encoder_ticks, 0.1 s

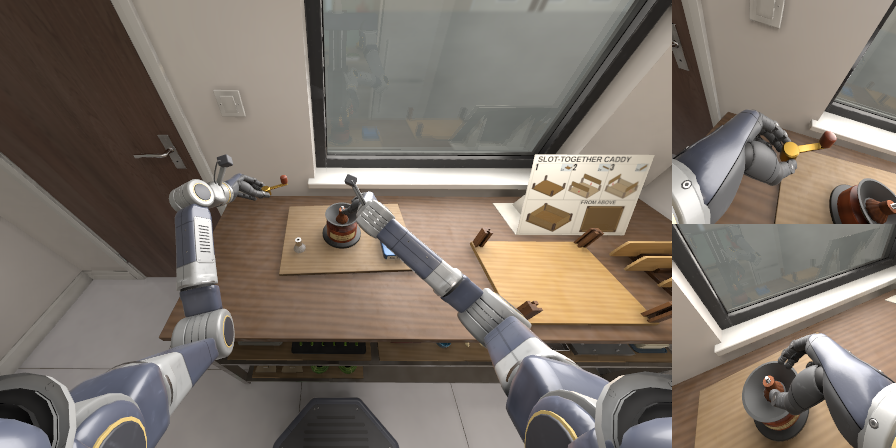R joints 21 49 -64 82 4 -64 109, 667 -48 175, 48 53 -70, 74 -67 0, 41, tips 15 19 124, 24 75 125, 6 75 125, -10 40 66, -22 39 60. L joints 15 42 0 75 31 -66 31, 692 231 219, 36 -68 -64, -88 -47 0, 20, tips 16 -28 124, 21 -64 126, 4 -62 125, -12 -57 122, -28 -59 109. Torso joints 605. Base. Head 0 46. Camera 115 0 667, 69 0 -72, 0 -100 0
2283,2609,1324,2983,2094,1324,3284,41,15,19,124,24,75,125,6,75,125,-10,40,66,-22,39,60,2223,2528,2043,2899,2399,1301,2405,20,16,-28,124,21,-64,126,4,-62,125,-12,-57,122,-28,-59,109,605,0,0,2048,2047,2570

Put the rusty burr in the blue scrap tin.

2279,2608,1325,2977,2091,1328,3286,42,15,19,124,24,75,125,6,75,125,-10,40,66,-21,39,60,2223,2529,2043,2897,2400,1302,2405,5,19,-50,117,20,-49,121,4,-57,123,-12,-58,122,-27,-59,109,605,0,0,2048,2047,2570
